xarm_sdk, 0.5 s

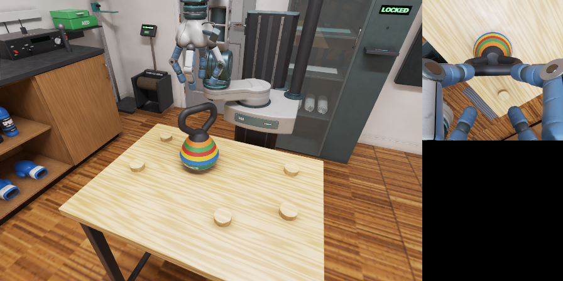R 398 -106 322, 0 0 -100, 15 -99 0, 72, tips 0 -45 157, 45 0 157, 0 45 158, -45 0 158. Base. Camera 982 180 558, -76 -31 -58, -38 92 0
arm.set_servo_cartesian([397.5, -105.6, 322.3, 180.0, 0.1, 8.7])
arm.set_gripper_position(380)
arm.move_thumb(0.0, -45.4, 157.4)
arm.move_index(45.2, 0.0, 157.3)
arm.move_middle(0.0, 45.2, 157.7)
arm.move_ring(-45.3, 0.0, 157.7)
base.move(0.0, 0.0, 0.0)

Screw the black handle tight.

finish()
